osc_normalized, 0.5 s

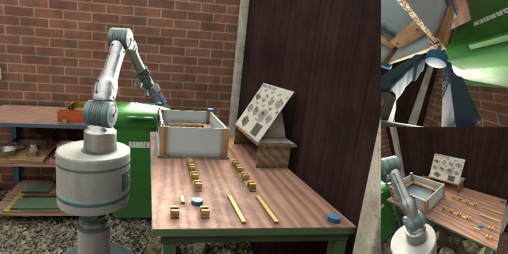R 213 665 978, 37 52 -77, -81 58 0, 42. Base. Camera 482 -1430 1312, -2 97 -23, 100 4 7

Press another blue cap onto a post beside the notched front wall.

[0.005, -0.003, -0.128, -0.001, 0.002, 0.014, 0.28, 0.000, 0.000, 0.000]
